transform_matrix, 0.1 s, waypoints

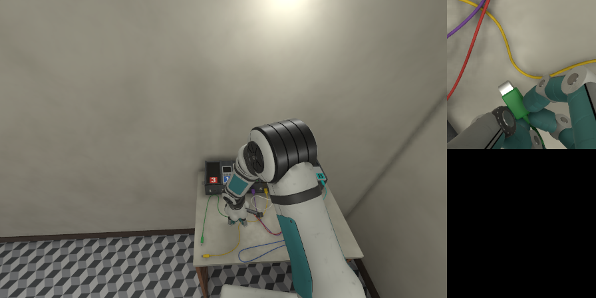R 496 180 56, 16 -12 -98, -30 94 -16, 22, tips 0 29 100, 14 -4 133, 9 11 132, -9 11 132, -14 -4 134. Base. Camera 25 198 922, 72 8 -69, 11 -99 0
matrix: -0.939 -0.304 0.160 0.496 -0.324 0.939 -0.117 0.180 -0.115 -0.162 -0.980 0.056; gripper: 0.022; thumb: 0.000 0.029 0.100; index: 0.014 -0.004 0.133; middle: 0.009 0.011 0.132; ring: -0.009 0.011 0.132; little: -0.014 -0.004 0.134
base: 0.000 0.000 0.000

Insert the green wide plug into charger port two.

matrix: -0.550 -0.790 0.272 0.544 -0.829 0.556 -0.061 0.196 -0.103 -0.259 -0.960 0.051; gripper: 0.007; thumb: 0.000 0.028 0.100; index: 0.010 -0.002 0.130; middle: 0.007 0.008 0.130; ring: -0.006 0.009 0.130; little: -0.010 -0.001 0.131
